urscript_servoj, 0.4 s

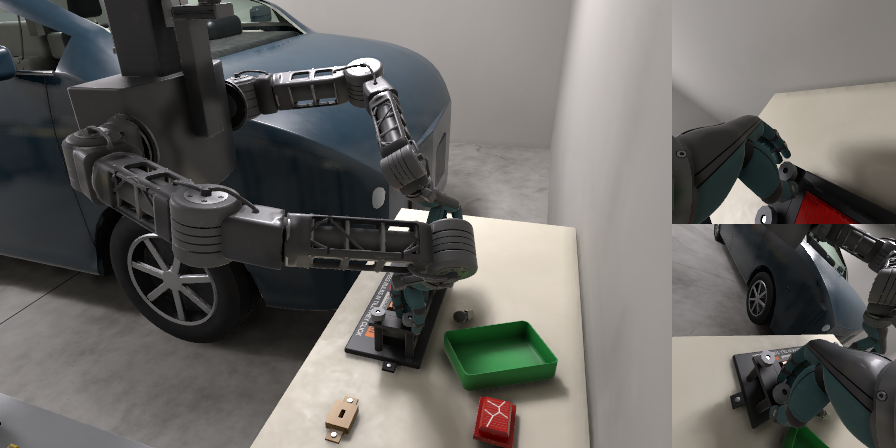R joints 84 25 -94 49 126 -92 -108, 600 -170 960, 1 1 -100, -64 77 0, 34, tips 15 22 124, 24 71 125, 6 71 126, -10 40 66. L joints 97 22 -112 89 64 -90 122, 601 132 964, 0 0 -100, -61 -79 0, 34, tips 15 -22 124, 23 -71 126, 7 -72 125, -10 -40 66. Torso joints 368. Base. Camera 769 -866 1517, -36 82 -45, 93 37 -6
servoj([1.4669, 0.4337, -1.6434, 0.8507, 2.1985, -1.5977, -1.8837]) # right
rq_move(164) # right
set_thumb([0.015, 0.022, 0.124]) # right
set_index([0.024, 0.071, 0.125]) # right
set_middle([0.006, 0.071, 0.126]) # right
set_ring([-0.010, 0.040, 0.066]) # right
servoj([1.6904, 0.3902, -1.9470, 1.5466, 1.1249, -1.5682, 2.1310]) # left
rq_move(164) # left
set_thumb([0.015, -0.022, 0.124]) # left
set_index([0.023, -0.071, 0.126]) # left
set_middle([0.007, -0.072, 0.125]) # left
set_ring([-0.010, -0.040, 0.066]) # left
set_torso([0.368])
set_base([0.000, 0.000, 0.0000])

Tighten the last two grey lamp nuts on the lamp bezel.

servoj([1.4724, 0.2224, -1.6903, 0.5780, 2.0784, -1.8716, -2.3592]) # right
set_index([0.024, 0.072, 0.126]) # right
set_ring([-0.010, 0.041, 0.065]) # right
servoj([1.6169, 0.2373, -1.8843, 1.2549, 1.3099, -1.8081, 2.4534]) # left
set_thumb([0.016, -0.022, 0.124]) # left
set_torso([0.370])
set_base([0.000, 0.000, -0.0004])
